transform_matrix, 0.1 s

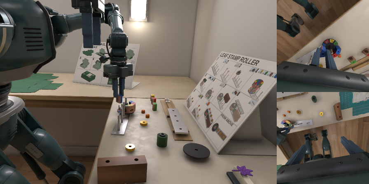R 317 -153 305, 0 0 -100, 0 -100 0, 110. L 369 100 91, 1 -1 -100, 79 61 0, 17. Base. Camera 410 -676 328, 5 96 -28, 100 -4 3
right matrix: 1.000 -0.001 0.000 0.317 -0.001 -1.000 0.000 -0.153 0.000 0.000 -1.000 0.305; gripper: 0.110
left matrix: -0.613 0.790 0.010 0.369 0.790 0.614 -0.006 0.100 -0.011 0.004 -1.000 0.091; gripper: 0.017
base: 0.000 0.000 0.000

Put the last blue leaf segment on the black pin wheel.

left matrix: -0.620 0.784 0.010 0.370 0.784 0.620 -0.006 0.100 -0.011 0.005 -1.000 0.088; gripper: 0.015
